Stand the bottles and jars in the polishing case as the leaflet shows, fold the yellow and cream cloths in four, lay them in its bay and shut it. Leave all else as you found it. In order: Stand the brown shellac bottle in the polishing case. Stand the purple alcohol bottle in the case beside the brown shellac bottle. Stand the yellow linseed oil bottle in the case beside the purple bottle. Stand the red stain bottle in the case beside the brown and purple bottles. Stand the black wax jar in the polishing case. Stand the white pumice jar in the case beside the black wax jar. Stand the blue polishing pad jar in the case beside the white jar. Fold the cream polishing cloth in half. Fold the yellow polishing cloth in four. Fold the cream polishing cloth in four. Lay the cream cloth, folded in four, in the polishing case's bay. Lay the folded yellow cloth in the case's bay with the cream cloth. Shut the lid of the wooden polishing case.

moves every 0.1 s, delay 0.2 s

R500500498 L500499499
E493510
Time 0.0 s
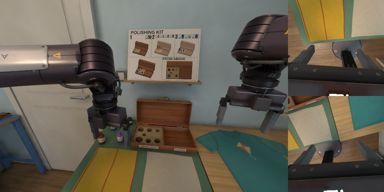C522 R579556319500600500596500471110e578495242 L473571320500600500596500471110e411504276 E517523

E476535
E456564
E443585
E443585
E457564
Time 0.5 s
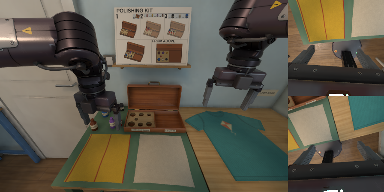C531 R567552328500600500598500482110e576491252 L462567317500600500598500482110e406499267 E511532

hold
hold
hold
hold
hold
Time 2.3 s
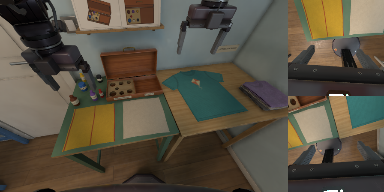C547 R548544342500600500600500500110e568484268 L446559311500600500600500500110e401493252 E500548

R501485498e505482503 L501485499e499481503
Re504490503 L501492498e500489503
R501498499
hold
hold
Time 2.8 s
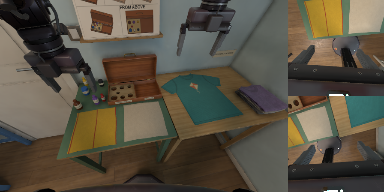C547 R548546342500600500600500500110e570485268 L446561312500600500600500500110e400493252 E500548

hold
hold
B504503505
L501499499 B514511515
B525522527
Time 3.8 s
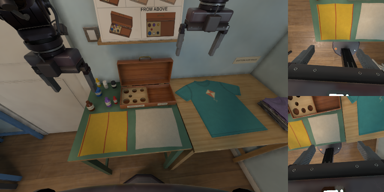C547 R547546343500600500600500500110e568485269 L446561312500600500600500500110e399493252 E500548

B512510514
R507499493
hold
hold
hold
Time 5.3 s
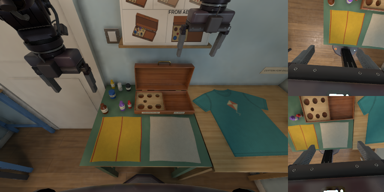C547 R548547341500600500600500502109e571484268 L446562312500600500600500500110e400494252 E500548

R509526487502484502500 L503513504505501500469
R509529486502483502500 L504517507506501500500
R509530486501483501500e530514500 L504519508506501500500
R508530486501483501500e530519504 L504520508506501499500
R508529487501483501500e530521504 L504522509506501499500e491516513
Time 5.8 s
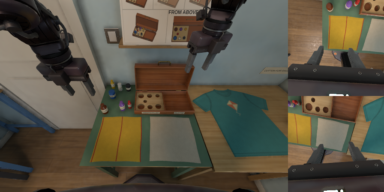C547 R552560336498600502596502528064e587488264 L448569315500600508600500499064e396497254 E500548

R509529486501483501500e526519501 L504523509507501500500e492517514
R509529486501483501500e525520501 L504523509508501500500e493516513
R508529486501483502500e524522501 L504522509508501500500e493516513
R508528486502483502500e523524502 L504522509507501500500
R509529486502483501500e521523500 L504523509507500499500
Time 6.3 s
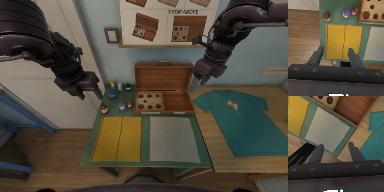C547 R556577329495600503581503558064e603498264 L450582321501598520600500497064e392505259 E500548

R509529486501483501500 L505523510507501499500e497514513
R508529486501483501500e516521499 L504523510507501500500e496518515
R508529486501483501500e517525499 L503523509507501500500e498516514
R508529486501483501500e515523498 L504522509507501500500e497516513
R508529486502483501500e515524497 L504520508507501500500e497518513
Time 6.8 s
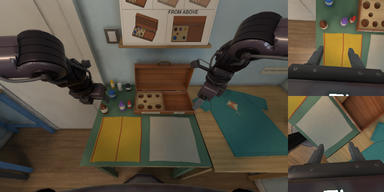C547 R561593322491600503558503581064e615511263 L452595327502594533600500495064e389513266 E500548

R508529486502484501500e514525497 L503519507507501500500e497519512
R508529486501484501500e513527496 L503518507506501499500e498518510
R508528486501483501500e511525495 L503516506505501499500e499515509
R508526487501484501500e510522494 L502512505504500500500e500512508
R507523488501486501500e508520495 L501509504504500500500e500510506
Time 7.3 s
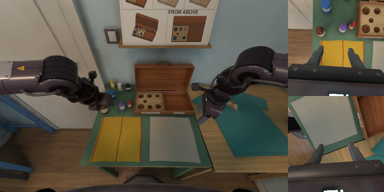C547 R565610315488599502529501596064e623525260 L454606332503590544600500494064e388522272 E500548

R505518491501489501500e505516496 L501508503e499510505
R503512494501493500500e503510498 L501506502502500500500e499509504
R501505496 L500504501
R500500498500499500500
hold
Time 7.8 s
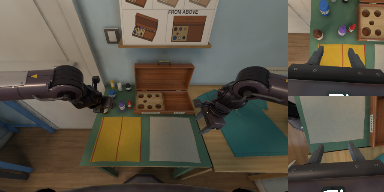C547 R569621310486599501506500600064e628535257 L455612334503587549600500493064e387528275 E500548

hold
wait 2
L499499498
R499499498 L499498498
hold
hold
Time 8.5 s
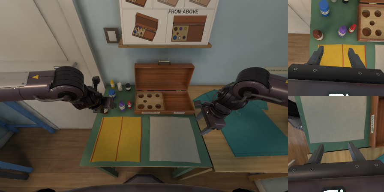C547 R569621309486599501505500600064e628535257 L455612334503587550600500493064e387528275 E500548

hold
L493506504501500500483
L484513509
L476519514501498499500e486523490
L471523518502497499500
L468524519502496500500
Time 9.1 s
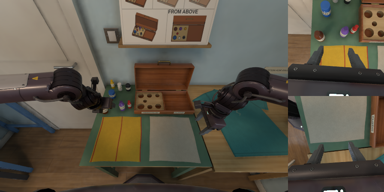C547 R569621309486599501505500600064e628535257 L452615337503586550600501493064e385530274 E500548

L470523518502497500500
L477518514502498500500
L484512509
L492505504
L498501500
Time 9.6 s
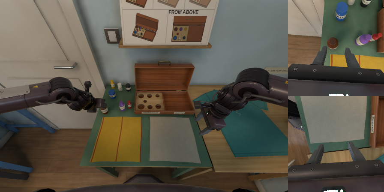C547 R569622309486599501505500600064e628536256 L437628346501585553600500499047e380541268 E500548

hold
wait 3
L501499499
hold
hold
L500499499
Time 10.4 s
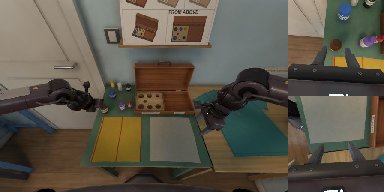C547 R569622309486599501505500600064e628536257 L435629348500585553600500499047e379541268 E500548

hold
L500500500
L500505503
L500510506
L500513507
L500514507
L500512507
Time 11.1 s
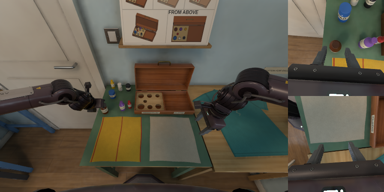C547 R569622309486599501505500600064e628536257 L435631350500585553600500499047e380542270 E500548

L500510506500499500467
L500506503
L500502501
hold
hold
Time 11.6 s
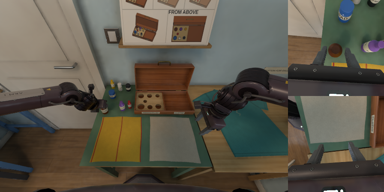C547 R569622309486599501505500600064e628536256 L435638353500585553600500500047e383544274 E500548

hold
hold
hold
hold
L500487499500500500490
L502473500
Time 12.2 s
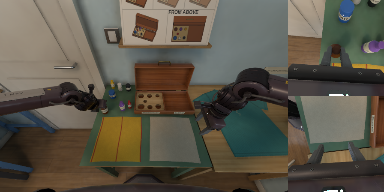C547 R569622309486599501505500600064e628536256 L435638354500585553600500500021e383544274 E500548

L507459503501501500500
L514452505
L524455511500502500500e515481517
L534464517e524479527
L543479522500503500500e532484534
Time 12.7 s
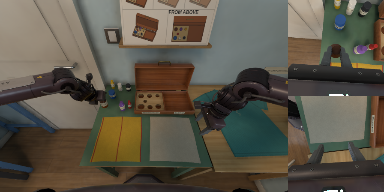C547 R569622309486599501505500600064e628536257 L439620356501585553600500499021e383540273 E500548

L549492524500503500500e537492537
L550498524501503500500e541495536
L550498523501504500500e542498532
L549498523500504500500e545499529
L548499524500503499500e546502526
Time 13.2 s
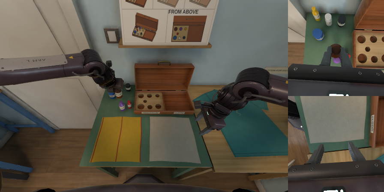C547 R569622309486599501505500600064e628535256 L464613368503585553600500493021e400532290 E500548

L548500524501503499500e546505522
L546506522501503500500e547510519
R499499499 L537520518501503500500e542517516
L526532512e531522511
L512532506e519521507
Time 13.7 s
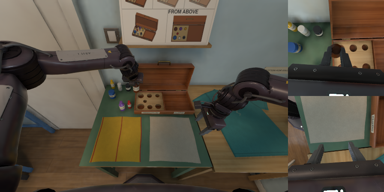C547 R569622309486599501505500600064e628535256 L491615382507585552599500487021e425533303 E500548

L503525502e511516504
L499513500
hold
L498499498
hold
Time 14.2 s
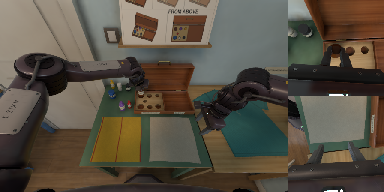C547 R568622309486599501505500600064e628535256 L496628385508585553599500486021e434542306 E500548

hold
hold
hold
L497499498
hold
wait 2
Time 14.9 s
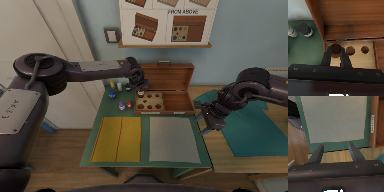C547 R568622309486599501505500600064e627535256 L496628385507585553599500486021e434542307 E500548

L499500499
L499502498
L499503497
L499504497
L499504498
L499504498
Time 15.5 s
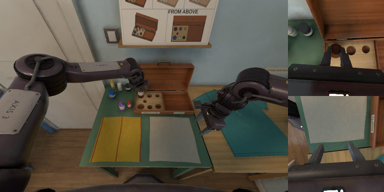C547 R568622309486599501505500600064e627535256 L496630384507585553599500486021e434543307 E500548

L499503499
L499504499
L500504499
L500504498
L499504498
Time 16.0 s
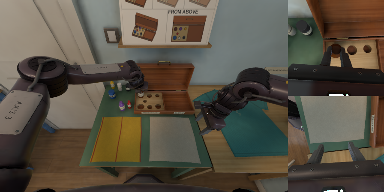C547 R568622309486599501505500600064e627535256 L496632384507585553599500486021e434544307 E500548

L498504499
L498503499
hold
hold
hold
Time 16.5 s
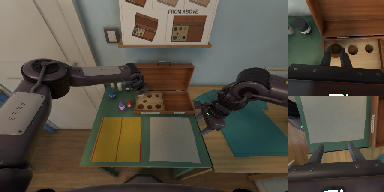C547 R568622309486599501505500600064e627535256 L496635384507585553599500486021e434546307 E500548

hold
L499500499500501500514
hold
hold
hold
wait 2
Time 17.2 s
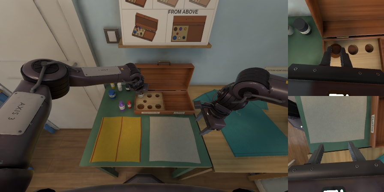C547 R569622309486599501505500600064e627535256 L496635384508585553599500485029e434546307 E500548

L499494498
L499484496
L494478490500500500510e493485498
L483481480
L472488472
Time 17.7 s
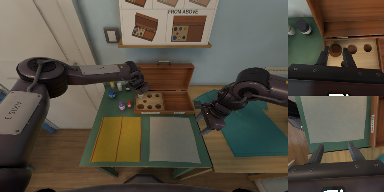C547 R568622309486599501505500600064e627535256 L495631383508585553599500485035e433545307 E500548

L464495468
L462500466
L462501465e461494481
L463501466
L465501467
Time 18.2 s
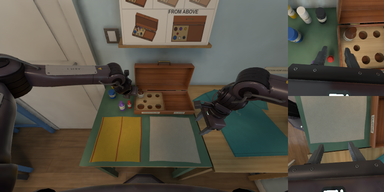C547 R569621309486599501505500600064e628535256 L479627367508585553599500485045e414539300 E500548

L469502472
L478504483
L487505492
hold
hold
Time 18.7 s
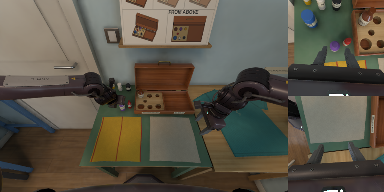C547 R569622309486599501505500600064e628536257 L464629354508585553599500485045e396538289 E500548

hold
hold
hold
hold
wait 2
L501505502
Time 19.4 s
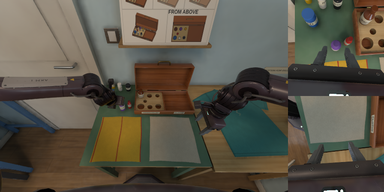C547 R569622309486599501505500600064e628535256 L463629354508585553599500485045e395539288 E500548

L501511506
L501514507e508505508
L501513508e509503508
L501512507
L500511505500500500467
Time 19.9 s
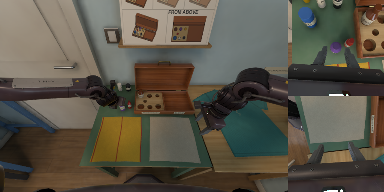C547 R569622309486599501505500600064e628536256 L464635357508585553599500485045e397541290 E500548

L500506503
L500502501
hold
hold
hold
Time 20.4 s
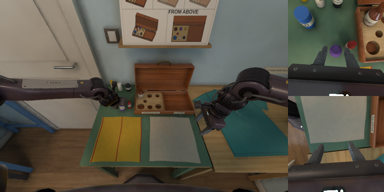C547 R569622309486599501505500600064e628535256 L464638359508585553599500485037e400542292 E500548

hold
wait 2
L500487496500500500490
L502475492
L509467482
L518467474500501500500e503483499
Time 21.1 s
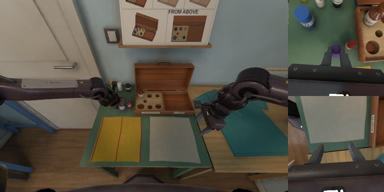C547 R569622309486599501505500600064e628535256 L464637358508585552599500485019e399542291 E500548

L531473484500502500500e517486510
L543483502500504500500e533490521
L548492516500504500500e541496525
L549497524500504500500e544502524
L548499525500504500500e545505521
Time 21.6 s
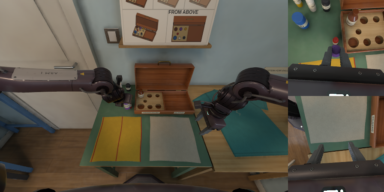C547 R569621309486599501505500600064e628535257 L477622353510585552598500482019e405534295 E500548

L546498525501504500500e545505517
L541498531501504499500e543505513
L534501537500503499500
L524503543501502500500
L516507543501502500500
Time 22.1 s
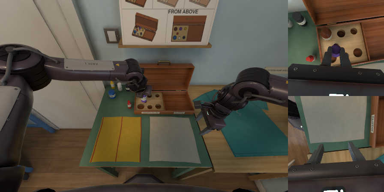C547 R569622309486599501505500600064e627535256 L503622367513585551597500475019e429536305 E500548

L508513529
L502517513
L498511503
hold
hold
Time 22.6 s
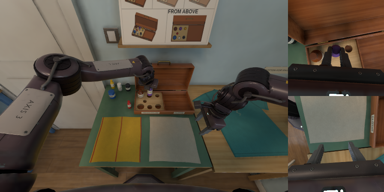C547 R568622309486599501505500600064e627535256 L512628385514585550596500472019e444544307 E500548

hold
L499500499
L499502498
L498503498
L498504497e504500500
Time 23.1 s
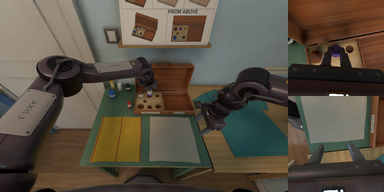C547 R568622309486599501505500600064e627535256 L512629385515585551596500472019e445544308 E500548

L498504497e504500500
L499503498e503503500
L499504499
L499504499
L499504499
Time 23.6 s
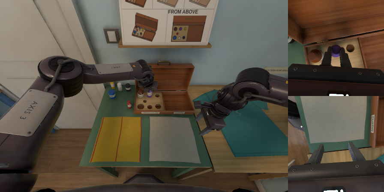C547 R568622309486599501505500600064e627535256 L512632385515585551596500472019e445545308 E500548

L498504499
L499504498
L499505498
L499505499
L499502499
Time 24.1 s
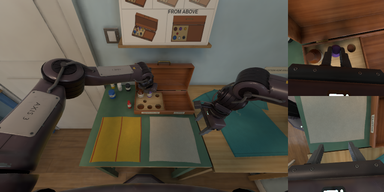C547 R568622309486599501505500600064e627535256 L512635385514585551596500472019e445547308 E500548

hold
hold
L499501498500500500513
hold
hold
hold
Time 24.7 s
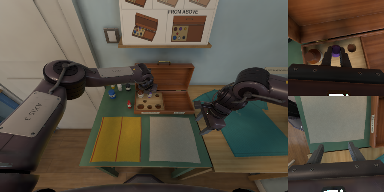C547 R568622309486599501505500600064e627535256 L512636385515585551596500472019e446548308 E500548

hold
hold
L499500499
hold
L499493498
L499483496
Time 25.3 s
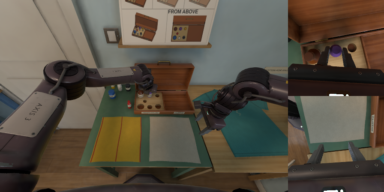C547 R568622309486599501505500600064e627535256 L512636385514585551596500472032e446548308 E500548

L493475492500500500510
L479475484500498500500
L465480485500496499500e467484496
L454490498500495499500e469489495
L447497511500495500500
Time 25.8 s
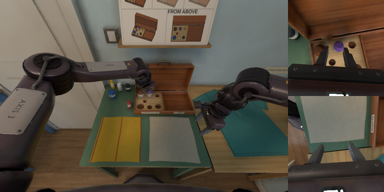C547 R568622309486599501505500600064e627535256 L506627380514585551597500474042e438542307 E500548

L446500516500495500500
L447500517500494500500
L447500516500494500500e481499494
L447499515500494500500
L447498516500494500500
